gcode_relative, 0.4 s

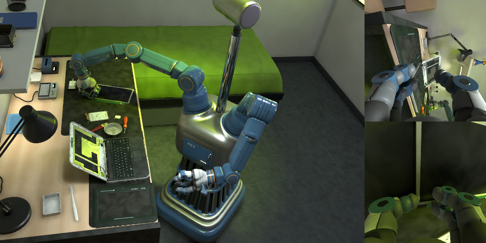R 262 -683 21, -12 23 -96, -45 85 26, 20, tips 0 -22 108, 15 21 109, -15 20 110. L 537 115 121, 66 -73 -20, 12 -16 98, 30, tips 0 27 116, 15 -26 117, -16 -25 117. Camera 1386 570 1324, -65 -37 -67, -56 82 9

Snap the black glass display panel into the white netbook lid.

T1 G91 G1 X-8.5 Y32.1 Z0.1 A-0.1 B0.1 C4.4 S19.9
T2 G91 G1 X0.0 Y0.0 Z0.0 A0.0 B0.0 C0.0 S30.1
